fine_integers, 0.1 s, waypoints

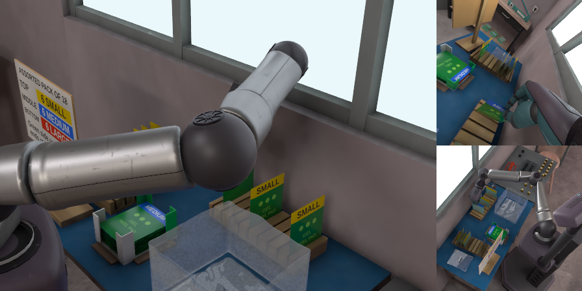R 569 122 173, 1 -5 -100, -20 98 -5, 0, tips 15 39 124, 17 54 125, 7 45 65, -10 42 57, -22 41 52. Base. Camera 51 -711 707, 43 77 -48, 87 -49 1
56866,12210,17315,-3175,31198,-777,0,1506,3907,12386,1657,5385,12470,669,4463,6485,-1038,4219,5729,-2171,4105,5190,0,0,0

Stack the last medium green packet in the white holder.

54131,13284,20942,-201,31946,-1763,0,1623,4359,12224,1737,4889,12287,667,4465,6477,-962,4167,5796,-2136,4104,5185,-65,-47,1
